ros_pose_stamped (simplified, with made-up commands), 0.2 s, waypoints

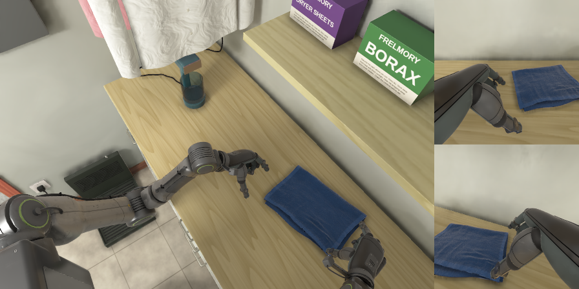R 811 -74 103, 19 51 -84, 96 9 27, 76, tips 17 -8 148, 18 120 149, 8 52 88, -12 48 79, -26 47 71. L 685 225 96, 19 -47 -86, -92 -40 1, 73, tips 17 6 148, 17 -117 149, 8 -52 88, -12 -47 78, -25 -47 70. Camera 384 -138 1048, 23 49 -84, 87 -49 -5
right_pose: {position: {x: 0.8108, y: -0.0737, z: 0.1032}, orientation: {x: -0.620, y: -0.732, z: -0.265, w: 0.096}}
right_gripper: {position: 0.0762}
right_thumb: {thumb_x: 0.0174, thumb_y: -0.0082, thumb_z: 0.1481}
right_index: {index_x: 0.0177, index_y: 0.1200, index_z: 0.1491}
right_middle: {middle_x: 0.0076, middle_y: 0.0516, middle_z: 0.0885}
right_ring: {ring_x: -0.0121, ring_y: 0.0480, ring_z: 0.0785}
right_little: {little_x: -0.0256, little_y: 0.0466, little_z: 0.0710}
left_pose: {position: {x: 0.6854, y: 0.2252, z: 0.0958}, orientation: {x: 0.808, y: -0.528, z: 0.217, w: 0.147}}
left_gripper: {position: 0.0726}
left_thumb: {thumb_x: 0.0174, thumb_y: 0.0059, thumb_z: 0.1481}
left_index: {index_x: 0.0175, index_y: -0.1169, index_z: 0.1495}
left_middle: {middle_x: 0.0077, middle_y: -0.0519, middle_z: 0.0880}
left_ring: {ring_x: -0.0116, ring_y: -0.0475, ring_z: 0.0783}
left_little: {little_x: -0.0254, little_y: -0.0469, little_z: 0.0703}

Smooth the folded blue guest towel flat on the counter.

right_pose: {position: {x: 0.7855, y: -0.0959, z: 0.1341}, orientation: {x: -0.620, y: -0.733, z: -0.264, w: 0.098}}
right_gripper: {position: 0.0825}
right_thumb: {thumb_x: 0.0174, thumb_y: -0.0130, thumb_z: 0.1463}
right_index: {index_x: 0.0176, index_y: 0.1246, index_z: 0.1475}
right_middle: {middle_x: 0.0076, middle_y: 0.0515, middle_z: 0.0881}
right_ring: {ring_x: -0.0121, ring_y: 0.0478, ring_z: 0.0781}
right_little: {little_x: -0.0254, little_y: 0.0466, little_z: 0.0712}
left_pose: {position: {x: 0.6584, y: 0.2347, z: 0.1294}, orientation: {x: 0.790, y: -0.562, z: 0.208, w: 0.134}}
left_gripper: {position: 0.0824}
left_thumb: {thumb_x: 0.0183, thumb_y: 0.0124, thumb_z: 0.1464}
left_index: {index_x: 0.0185, index_y: -0.1241, index_z: 0.1476}
left_middle: {middle_x: 0.0077, middle_y: -0.0518, middle_z: 0.0881}
left_ring: {ring_x: -0.0116, ring_y: -0.0475, ring_z: 0.0786}
left_little: {little_x: -0.0251, little_y: -0.0470, little_z: 0.0705}
